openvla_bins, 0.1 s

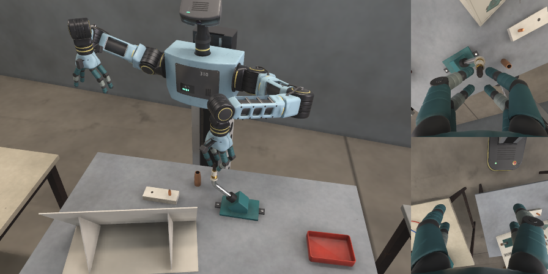R -433 -203 1259, -1 77 64, 94 23 -27, 112, tips 19 -66 131, 19 66 131, -19 66 131, -19 -66 131. L 42 86 1103, -1 77 63, -77 -41 49, 18, tips 18 17 131, 19 -17 131, -19 -17 131, -19 17 131. Base. Camera 972, 1 -77 -63

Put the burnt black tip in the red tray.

128 128 128 128 128 128 255 128 128 128 128 128 128 128 128 128 128 128 128 129 130 126 128 162 156 42 128 128 128 128 128 128 128 128 128 128 128 128 128 128 128
